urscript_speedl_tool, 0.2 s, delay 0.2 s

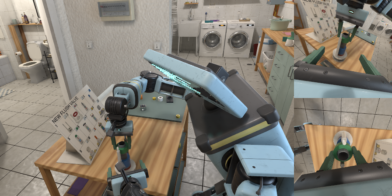R -143 587 668, 0 100 -1, -100 0 1, 55. L -112 575 533, -23 30 93, 97 -2 25, 110. Base. Camera 1553, -3 47 88, 100 6 0

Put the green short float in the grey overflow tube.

speedl(in_tool([0.000, 0.000, 0.064, 0.00, 0.00, 0.00]), a=5) # right
rq_move(153) # right
speedl(in_tool([0.000, 0.000, 0.000, 0.00, 0.00, 0.00]), a=5) # left
rq_move(0) # left
set_base([0.000, 0.000, 0.00])
